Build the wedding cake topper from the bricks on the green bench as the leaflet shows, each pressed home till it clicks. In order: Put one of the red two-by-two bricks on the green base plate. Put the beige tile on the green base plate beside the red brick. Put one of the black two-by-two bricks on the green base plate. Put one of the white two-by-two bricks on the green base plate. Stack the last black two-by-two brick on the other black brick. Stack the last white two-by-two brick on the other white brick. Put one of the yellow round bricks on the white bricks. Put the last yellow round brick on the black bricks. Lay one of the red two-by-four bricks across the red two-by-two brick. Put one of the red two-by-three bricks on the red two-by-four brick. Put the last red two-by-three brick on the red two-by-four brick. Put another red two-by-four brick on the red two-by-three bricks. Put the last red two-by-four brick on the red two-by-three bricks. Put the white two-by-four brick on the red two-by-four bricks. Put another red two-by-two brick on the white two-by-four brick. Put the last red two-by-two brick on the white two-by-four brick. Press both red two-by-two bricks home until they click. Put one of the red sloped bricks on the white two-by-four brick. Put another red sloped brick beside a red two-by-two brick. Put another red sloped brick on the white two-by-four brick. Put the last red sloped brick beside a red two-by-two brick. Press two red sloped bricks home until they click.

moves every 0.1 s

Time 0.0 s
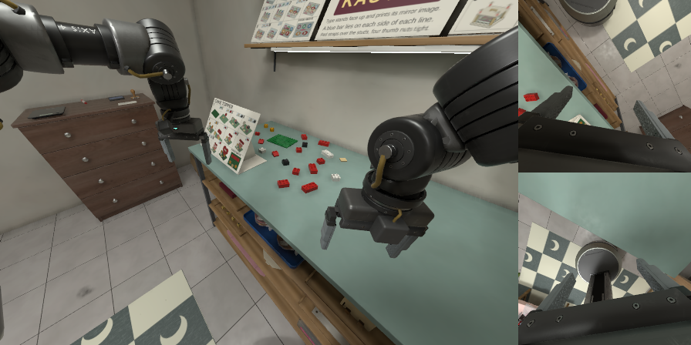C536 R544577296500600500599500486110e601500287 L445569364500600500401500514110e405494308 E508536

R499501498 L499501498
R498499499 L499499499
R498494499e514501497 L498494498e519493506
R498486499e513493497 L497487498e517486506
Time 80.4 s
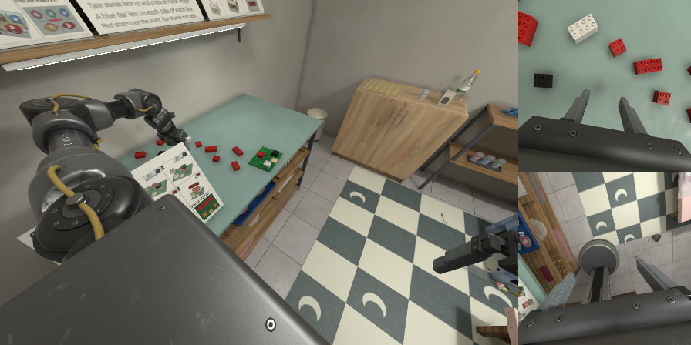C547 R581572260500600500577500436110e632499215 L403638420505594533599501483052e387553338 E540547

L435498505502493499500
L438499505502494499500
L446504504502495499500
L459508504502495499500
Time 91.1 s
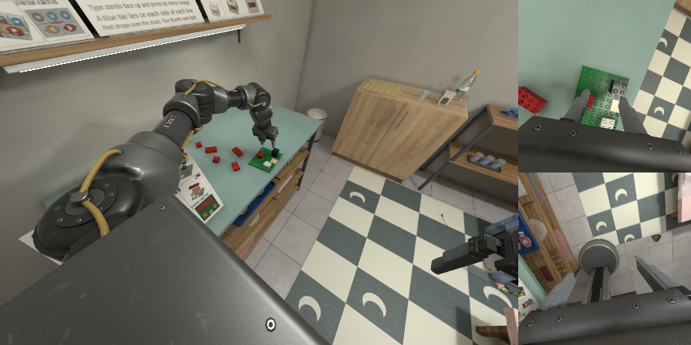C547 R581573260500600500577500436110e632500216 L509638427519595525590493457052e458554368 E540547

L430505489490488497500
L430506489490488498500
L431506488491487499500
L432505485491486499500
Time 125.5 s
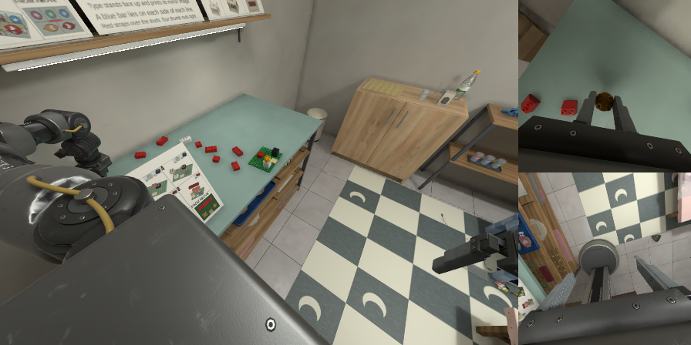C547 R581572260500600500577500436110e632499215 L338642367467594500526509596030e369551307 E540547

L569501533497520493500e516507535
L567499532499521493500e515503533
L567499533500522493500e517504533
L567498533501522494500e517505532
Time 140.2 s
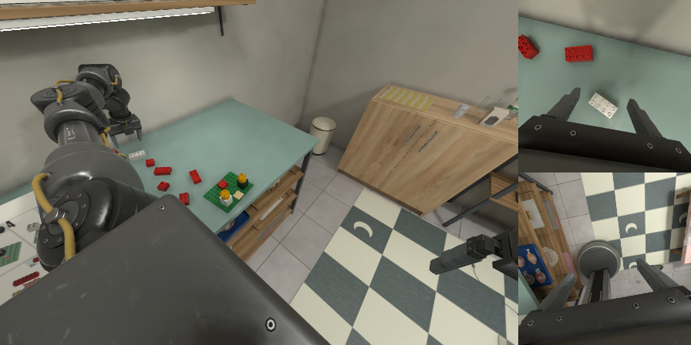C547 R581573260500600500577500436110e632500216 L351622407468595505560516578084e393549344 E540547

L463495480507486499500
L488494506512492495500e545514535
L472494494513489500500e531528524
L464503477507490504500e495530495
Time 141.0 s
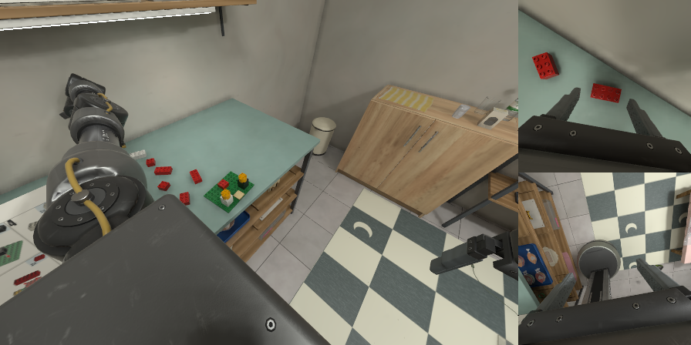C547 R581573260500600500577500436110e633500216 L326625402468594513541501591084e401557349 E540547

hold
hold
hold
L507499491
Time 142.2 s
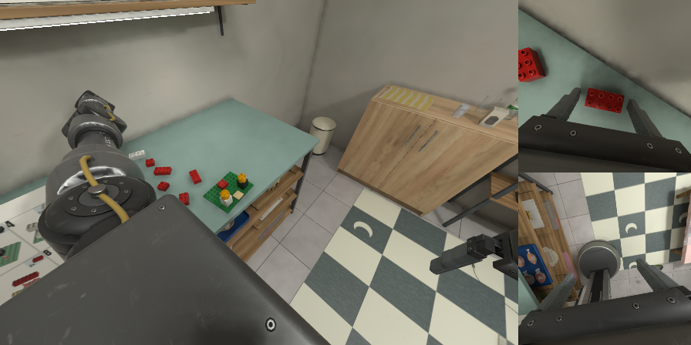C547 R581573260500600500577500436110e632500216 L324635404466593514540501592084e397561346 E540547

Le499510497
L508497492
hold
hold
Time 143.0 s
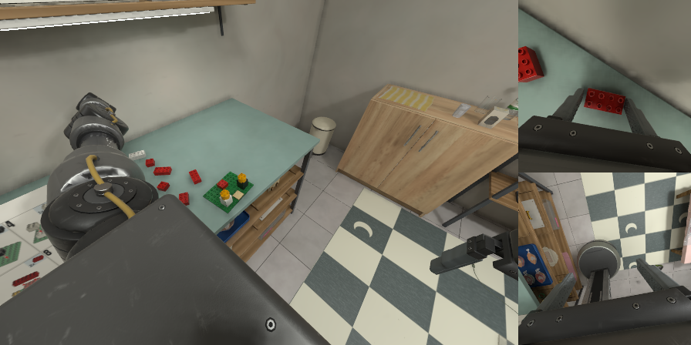C547 R581573260500600500577500436110e632500216 L323636404466593514539501592066e397563346 E540547

L509496492501501501460
L509496491501501501490
L509497491501500501490
L508497491501500501490
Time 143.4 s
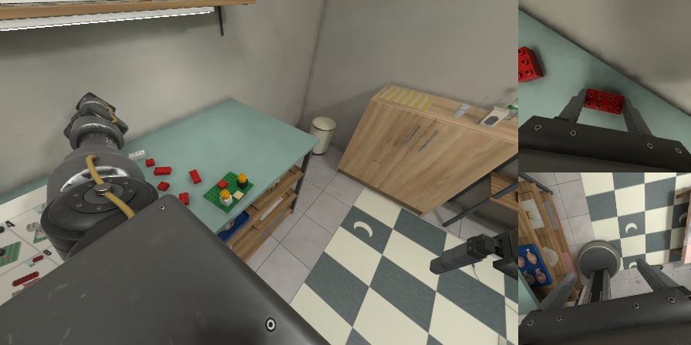C547 R581573260500600500577500436110e632500216 L324636404466593514540501592062e397562346 E540547

hold
hold
hold
hold
L511488494501502501500
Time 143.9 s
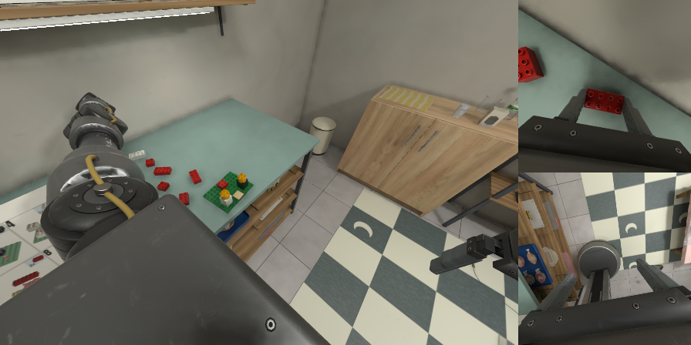C547 R581573260500600500577500436110e632500216 L324636404466593514540501592062e397562346 E540547

L513480496501504503500e506503504
L517477500502508504500e503494503
L507474495508505503500e467472475
L520486502504513507500
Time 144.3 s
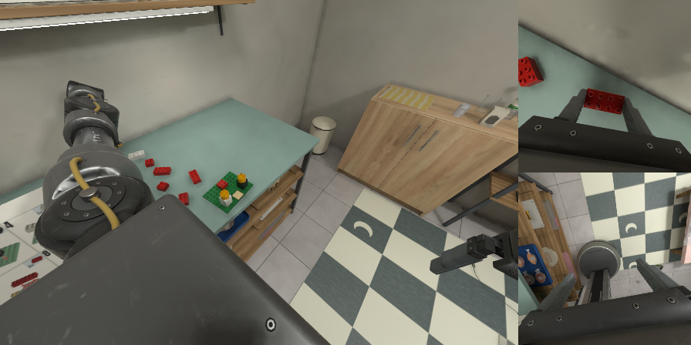C547 R581573260500600500577500436110e631500215 L324628406464591520547499588062e396557346 E540547

L524490504503516508500
L527487510502518510500
L520485513502520513500
Re488493518 L530485523502527518500e494496492
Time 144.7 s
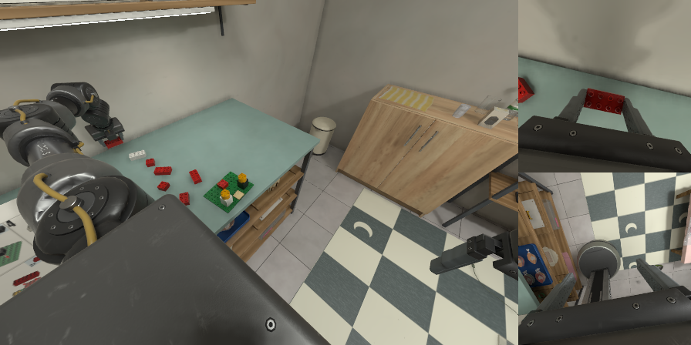C547 R581573260500600500577500436110e632500216 L332624412458585531566505575062e381553330 E540547

L539488523500533520500
L543490518497535521500
L547492510495537521500
L551495503492538522500
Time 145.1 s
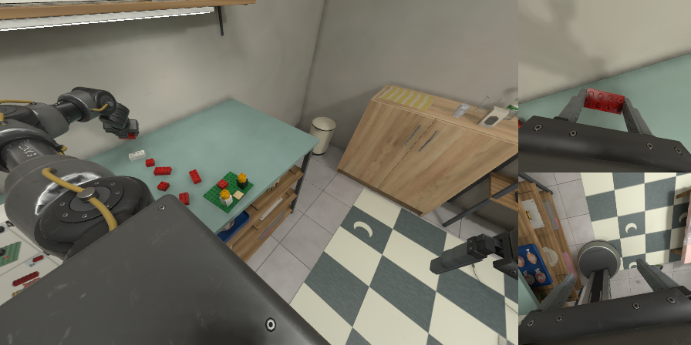C547 R581573260500600500577500436110e632500216 L349618420455572552589533531062e376550322 E540547

L555498495490538522500e495497494
L558500489489537521500e497499493
L559502483488537521500
L560503480488537521500
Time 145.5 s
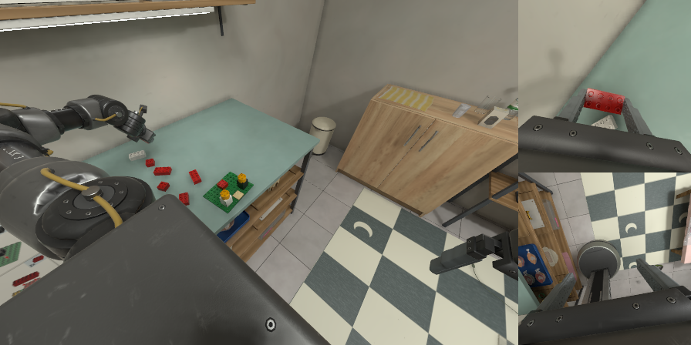C547 R581573260500600500577500436110e632500216 L371619416463568563577560480062e372548316 E540547

L561504477488538521500
L563505475489538520500
L565504474489537519500e501498501
L568504473489536519500
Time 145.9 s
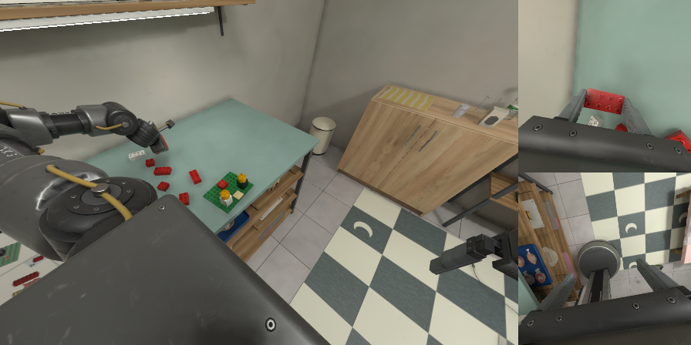C547 R581573260500600500577500436110e632500216 L395620406478570568536571439062e371544314 E540547

L570503473488535517500
L571504472488533515500
L573503472486532511500
L572502472485529508500
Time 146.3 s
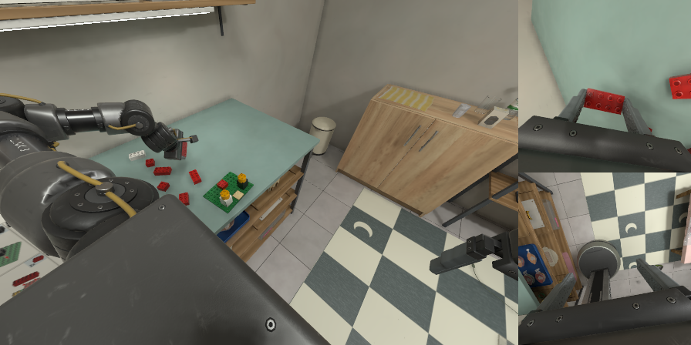C547 R581573260500600500577500436110e632500216 L418621397492576564496564423062e375544321 E540547

L572501472483526504500
L572501470481524502500
L569501469479522499500
L564501466478521497500
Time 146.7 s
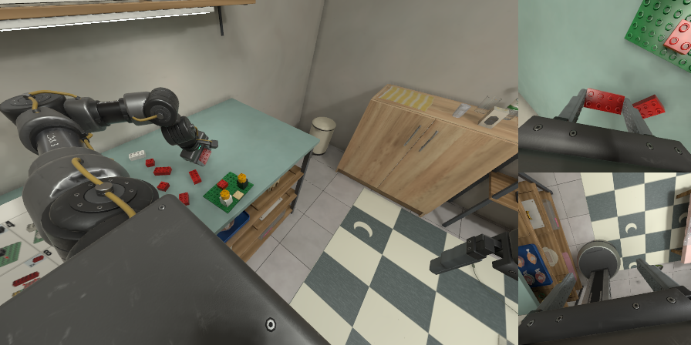C547 R581573260500600500577500436110e632500216 L447622384510591541463542417062e385549336 E540547

L554502463477518495500
L545503460477516494500
L531505459476513493500
L521507458475510493500
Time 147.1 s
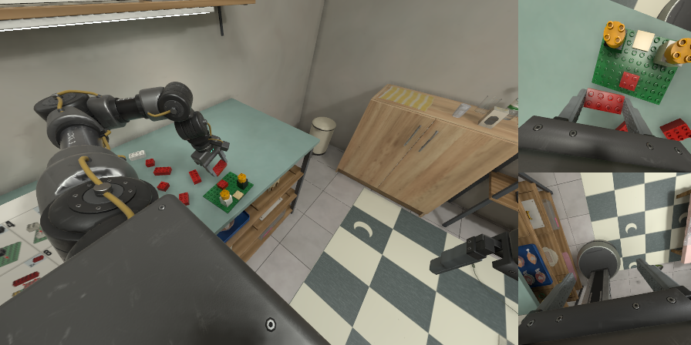C547 R581573260500600500577500436110e632500216 L462624369523597509448520417062e393552343 E540547

L512508462477507494500
L509508468480504495500
L506507478486503496500
L505507485491502497500
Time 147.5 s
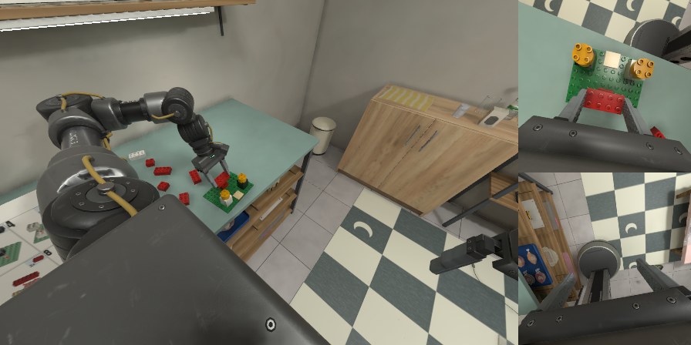C547 R581573260500600500577500436110e632500216 L465627358528595484443503418062e393553343 E540547

L503505491495501499500
L502503496
hold
L502500499
hold
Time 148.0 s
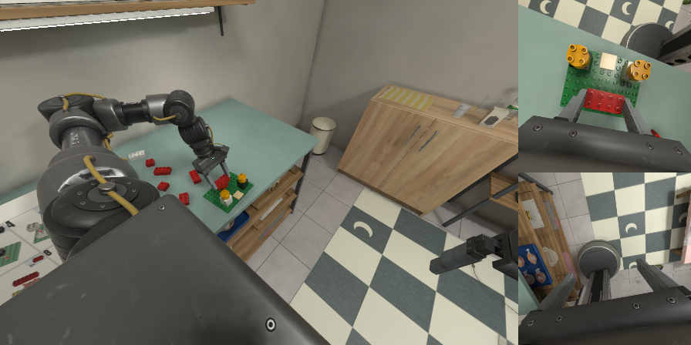C547 R581573260500600500577500436110e632500216 L465628356529594481443501418062e393553343 E540547

hold
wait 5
L502496501499499499500
L501492504498498498500
L501493504
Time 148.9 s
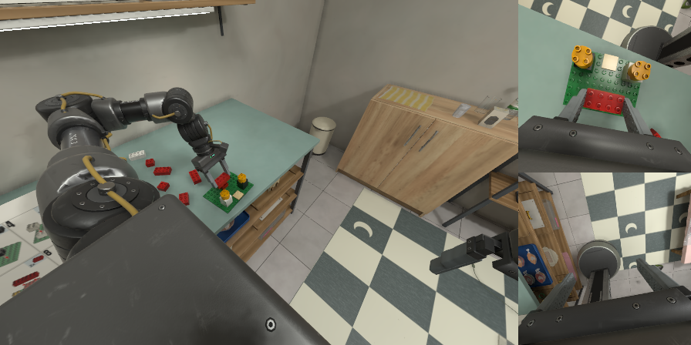C547 R581573260500600500577500436110e632500216 L465626358531593480444501417062e393553343 E540547

L501497500
hold
hold
L502500499
hold
hold
L501500499
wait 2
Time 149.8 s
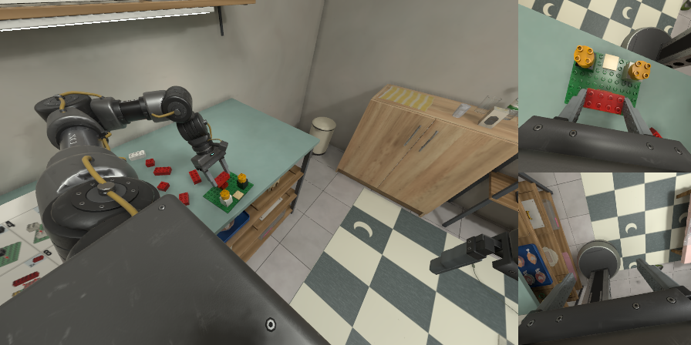C547 R581573260500600500577500436110e632500216 L465626358531593480444501417062e392553343 E540547

L502500499
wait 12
L501503498
L502506498
L502507498
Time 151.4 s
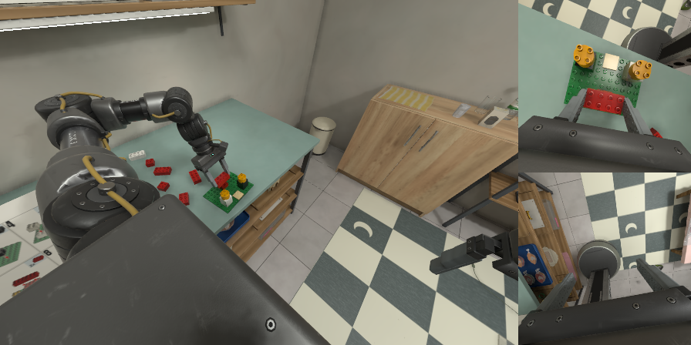C547 R581573260500600500577500436110e632500216 L465627358531593480444501417062e393553343 E540547

L502506499
L501505499
L501505499
L501505498500500501500
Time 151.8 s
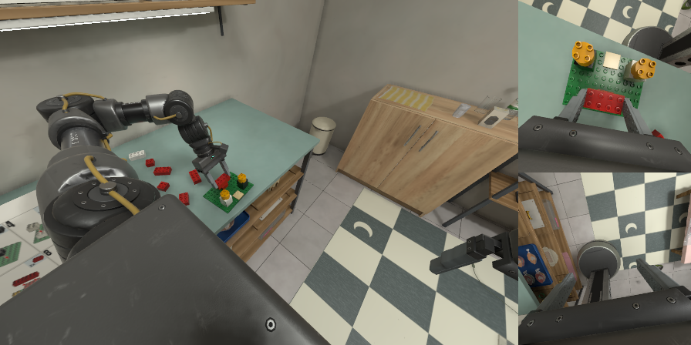C547 R581573260500600500577500436110e632500216 L465629358531593480444501417062e393553343 E540547

L501507498
L501510498
L501512498
hold
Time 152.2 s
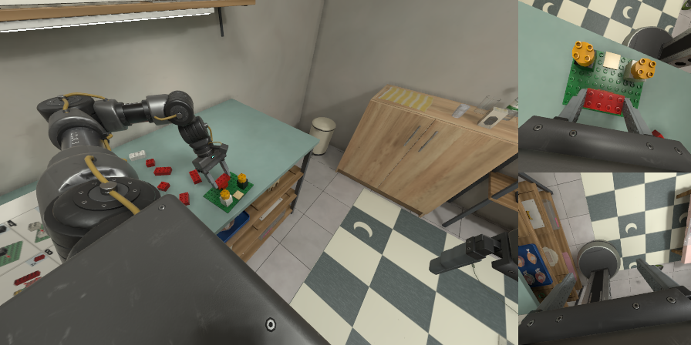C547 R581574260500600500577500436110e632500217 L465629359531593480444501417062e393554344 E540547

hold
hold
L501507499
L501502499500500500500
hold
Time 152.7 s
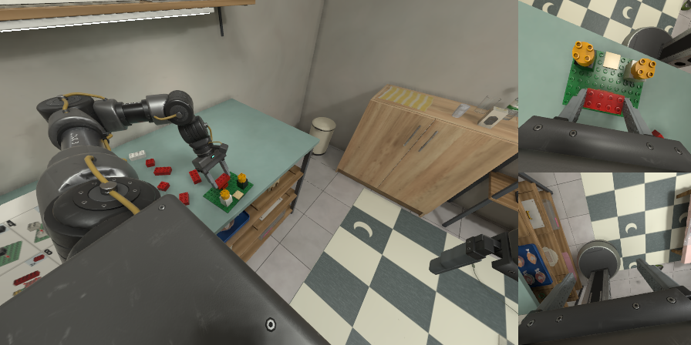C547 R581573260500600500577500436110e632500216 L465629359531593480444501417062e392553343 E540547

L502501499
hold
hold
hold
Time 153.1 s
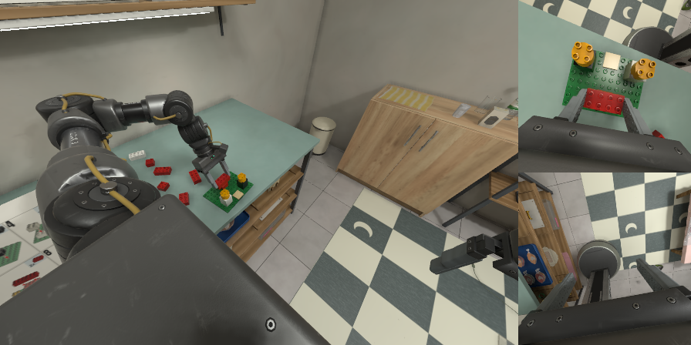C547 R581573260500600500577500436110e632500216 L465629358532593480444501417062e393553343 E540547

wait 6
L501499498
L502497498
L501497498500500501500
hold
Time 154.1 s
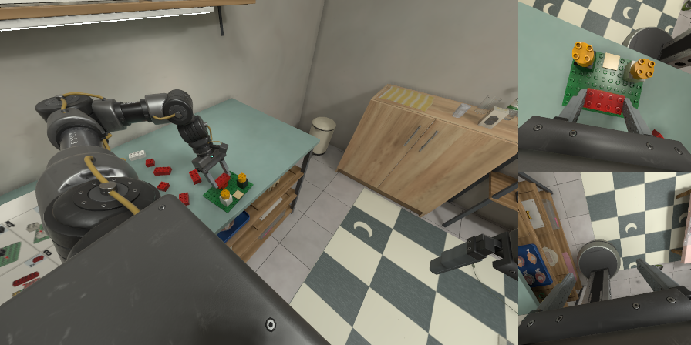C547 R581573260500600500577500436110e632500216 L465628358532593480444501417062e393553343 E540547

hold
L502502498
L502504498
L501505498
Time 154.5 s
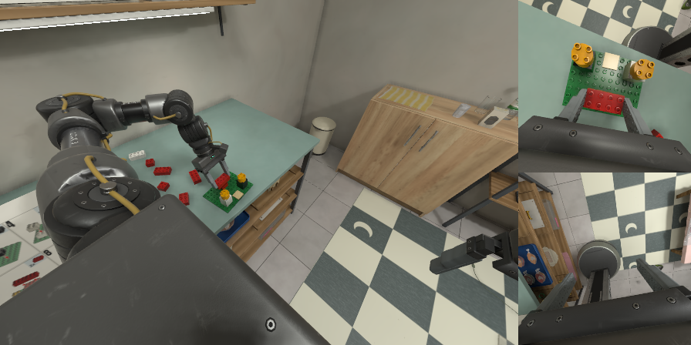C547 R581573260500600500577500436110e632500216 L465628358531593480444501417062e393553343 E540547

L501505499500500501500
L501508499
L501510499
L500512499
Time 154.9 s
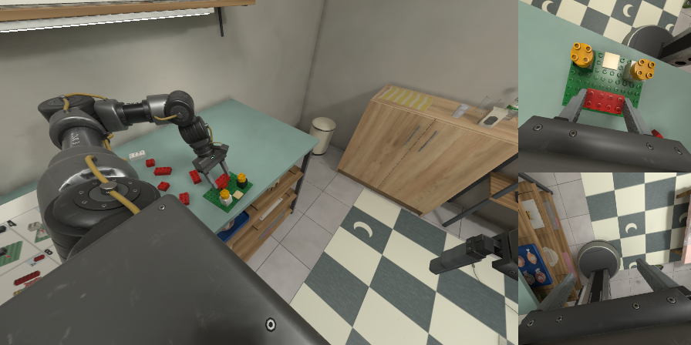C547 R581573260500600500577500436110e632500217 L464629359530593481444501417062e393554344 E540547

hold
hold
L501507499500500501500
L501503499
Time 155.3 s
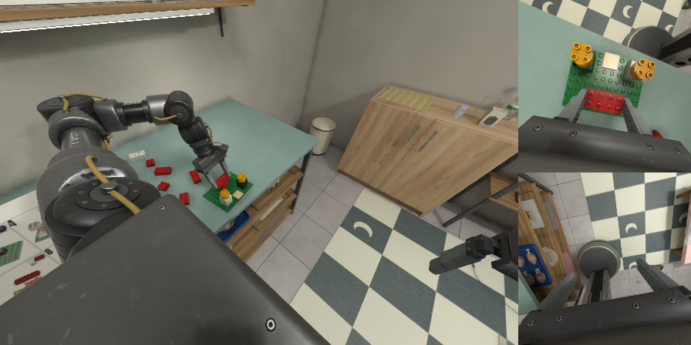C547 R581574260500600500577500436110e632500217 L464629359531593480444501417062e392554344 E540547

L502502498
hold
hold
hold
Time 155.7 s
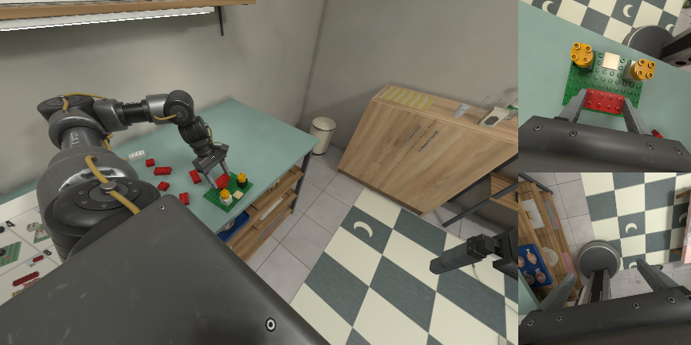C547 R581573260500600500577500436110e632500216 L465629358530593481444501417062e393554343 E540547

L501502498500500500500
hold
hold
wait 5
L502499499
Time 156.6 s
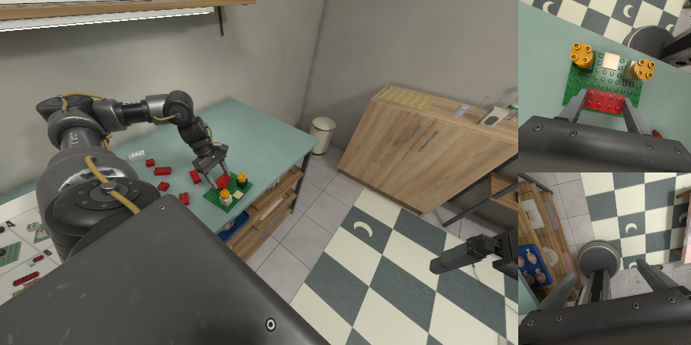C547 R581573260500600500577500436110e632500216 L465629358531593481444501417062e393553343 E540547

L502497499
L501497499
hold
hold
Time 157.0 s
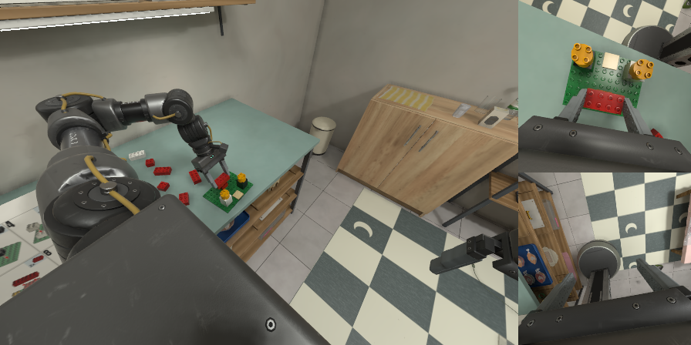C547 R581573260500600500577500436110e632500216 L465628358530593481444501417062e392553343 E540547

L501502499
L501504499
L502505499
L502505498
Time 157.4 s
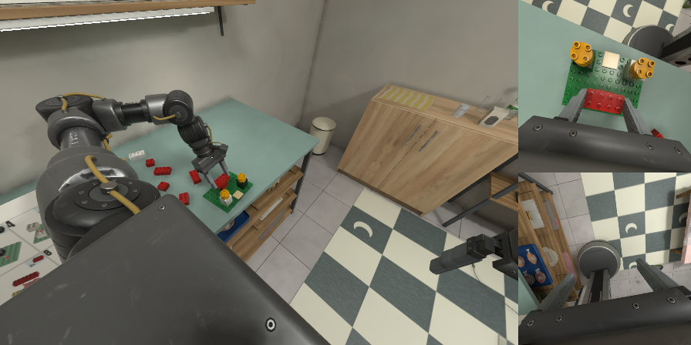C547 R581573260500600500577500436110e632500216 L464629358530593481444501417062e393553343 E540547

L501507498
L501510498
L501511498499499501500
L501512498
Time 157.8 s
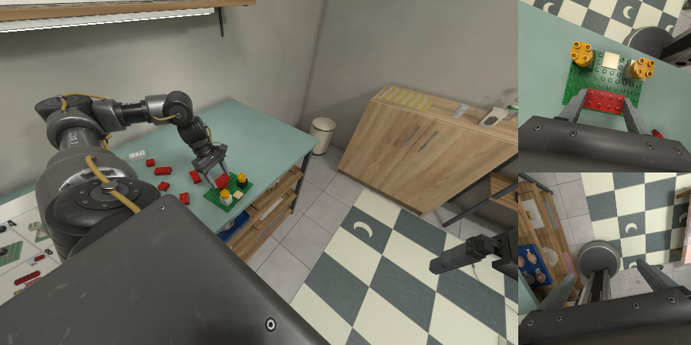C547 R581573260500600500577500436110e632500217 L464629359531593480445501417062e392553343 E540547

L501512498500500502500
hold
hold
L501507498500500501500
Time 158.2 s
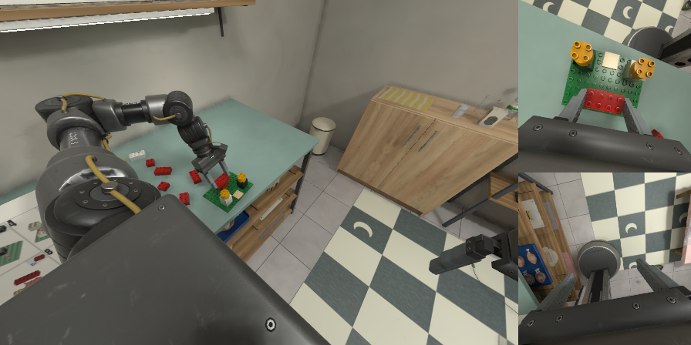C547 R581573260500600500577500436110e632500217 L464629359531593480445501417062e392553344 E540547

L501503498
L502502498500500500500
hold
hold
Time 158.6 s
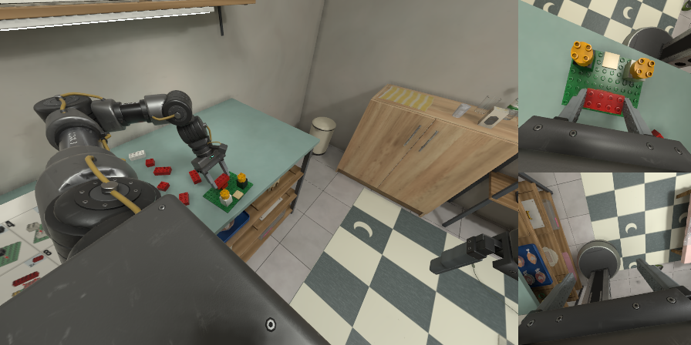C547 R581573260500600500577500436110e632500216 L464629358532593480445501417062e392553343 E540547

hold
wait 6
L502499498
L502497499
L502496499500500501500
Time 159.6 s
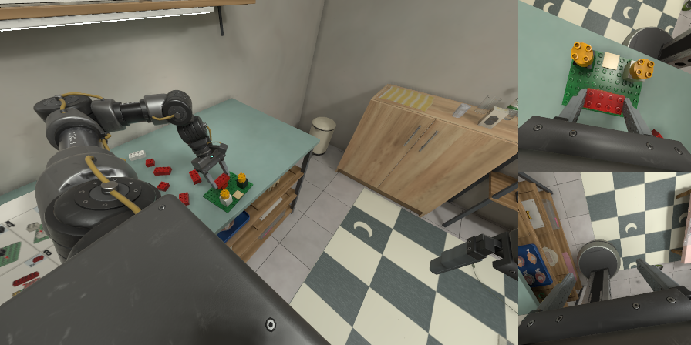C547 R581573260500600500577500436110e632500216 L464628358532593480445501417062e392553342 E540547

hold
L502500498500500501500
L502502499
L502504499
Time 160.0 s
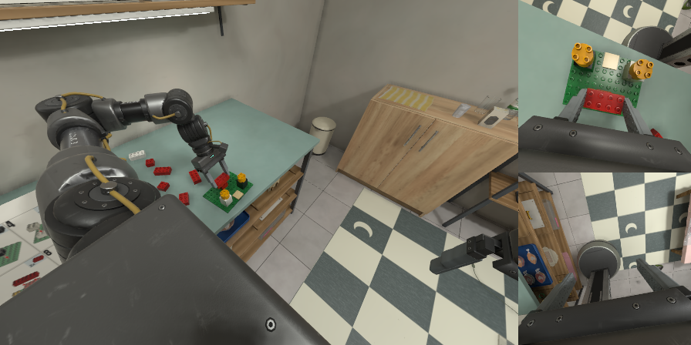C547 R581573260500600500577500436110e632500216 L464628358530593480445501417062e392553343 E540547

L502505498
L501506498
L501506498
L501509498500500501500
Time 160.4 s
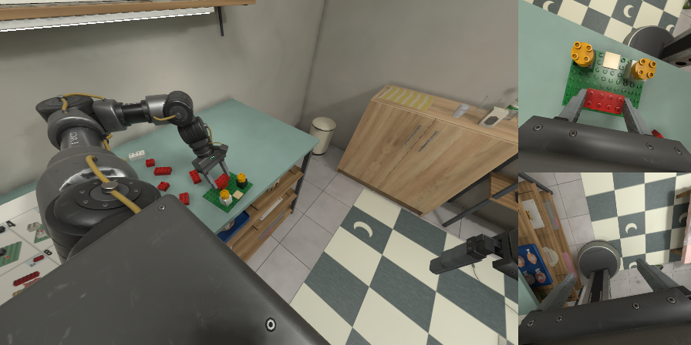C547 R581573260500600500577500436110e632500216 L464629358531593481445501417062e392554343 E540547

L501509498
L501508498
hold
hold
L501504498
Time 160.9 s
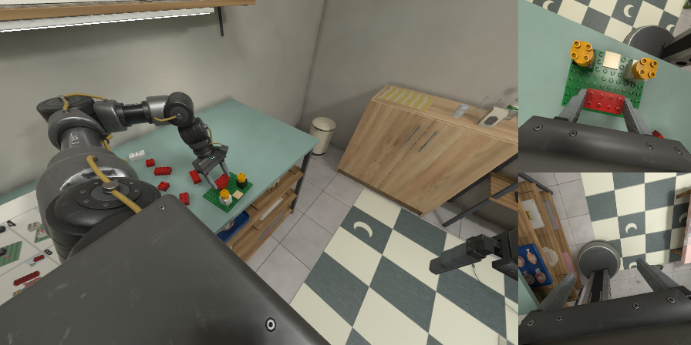C547 R581573260500600500577500436110e632500216 L464630359531593481445501417062e392554343 E540547

L501501498500500501510
L502500498
hold
hold
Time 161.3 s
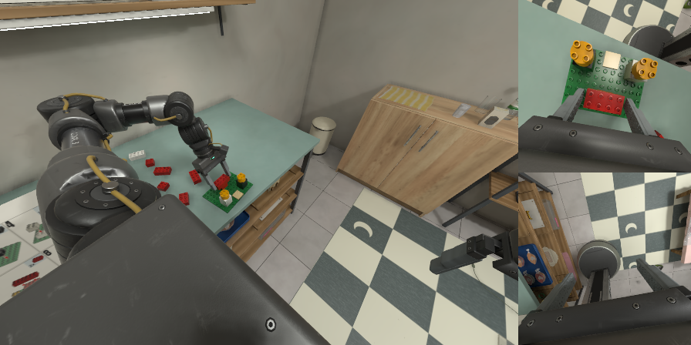C547 R581573260500600500577500436110e632500216 L465630358530593481445501417072e393554343 E540547

L501499499500500500500
L500491499
L499480500500498500500
L497461500501491501500
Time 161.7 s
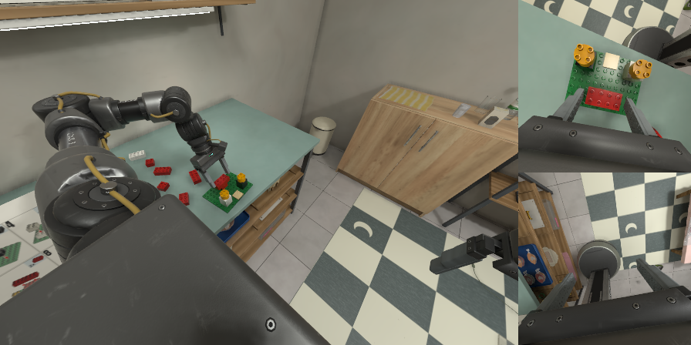C547 R581573260500600500577500436110e632500216 L464624358531593482447501415072e392553342 E540547

L494448498501483502500
L493450496501479502500
L494461495500477502500
L495469496500477501500
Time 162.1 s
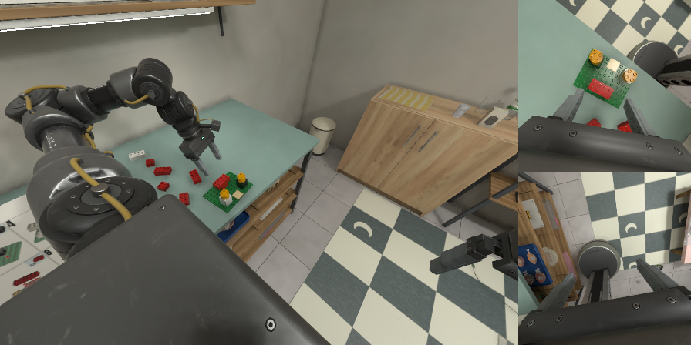C547 R581573260500600500577500436110e632500216 L460606358532594493473502404072e387548338 E540547

L488476496500475501500e478482472
L474486495501470500500e465467451
L458501495502468500480e461457434
L450517496503473500500e464460430
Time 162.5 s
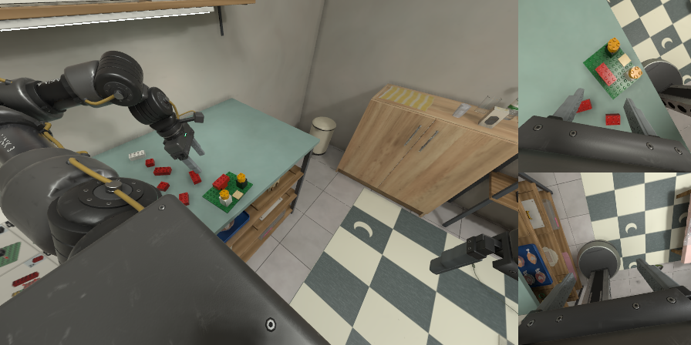C547 R581573260500600500577500436110e632500216 L448603357532594508513504401072e377538324 E540547

L445528498502477500500e471473435
L442530500502477501500
L438523502501474501500
L435515502501472502500
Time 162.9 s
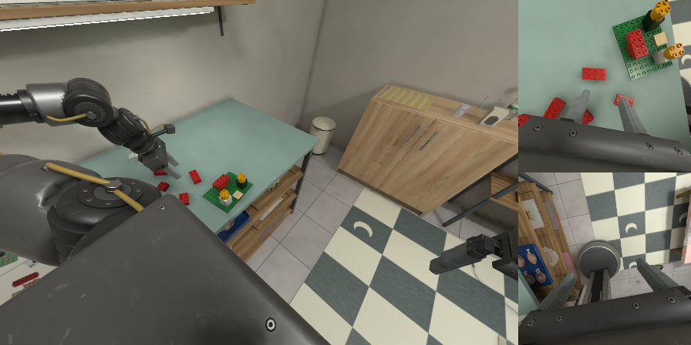C547 R581573260500600500577500436110e632500215 L424614357526595519545506411052e369529301 E540547

L434506502501469502500
L434500502502467502500
L433496503503466501500e495501467
L432493504503465501500e496504473
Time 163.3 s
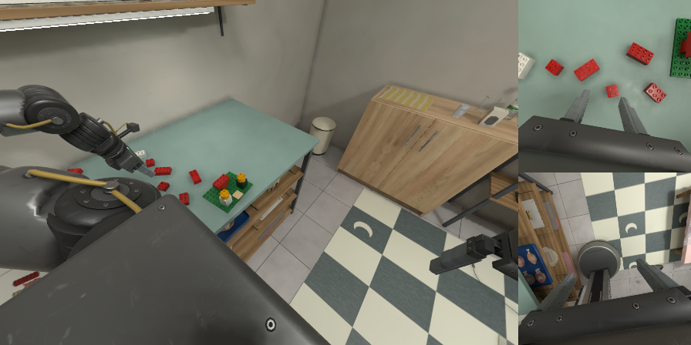C547 R581573260500600500577500436110e632500216 L396613359513594531579509439052e366525284 E540547

L433492505504463501500e497506481
L434493506505461500500e498506489
L437496508505460500500e497509498
L443500509505461500500e497512509
